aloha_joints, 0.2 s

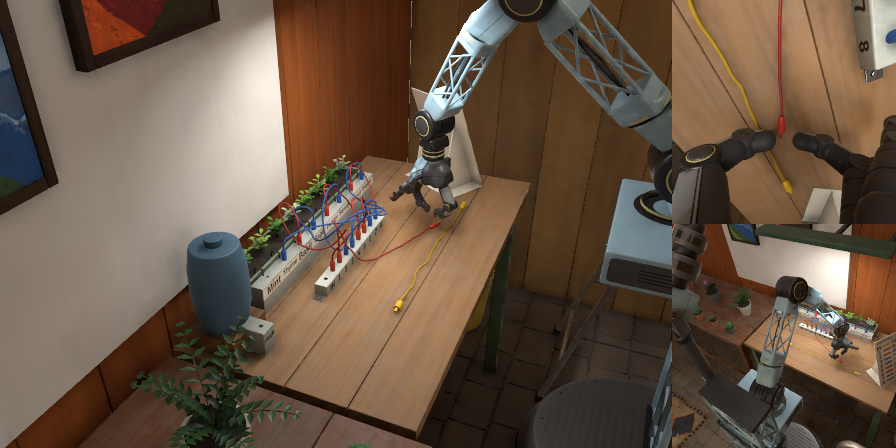R joints -10 40 -24 114 26 31 -7, 643 -100 852, -1 -4 -100, 91 -41 0, 20, tips 0 -22 158, 30 125 157, 0 21 160, -30 124 158. Torso joints 508. Base. Camera 168 1403 1750, 40 -76 -51, -90 -44 -3
[-0.176, 0.702, -0.411, 1.998, 0.451, 0.536, -0.119, 0.13, 0.000, -0.022, 0.158, 0.030, 0.125, 0.157, 0.000, 0.021, 0.160, -0.030, 0.124, 0.158, 0.508, 0.000, 0.000, 0.000]

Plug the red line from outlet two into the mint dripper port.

[-0.177, 0.707, -0.410, 2.001, 0.453, 0.524, -0.117, 0.13, 0.000, -0.022, 0.158, 0.030, 0.125, 0.157, 0.000, 0.021, 0.160, -0.030, 0.124, 0.158, 0.509, 0.000, 0.000, 0.000]
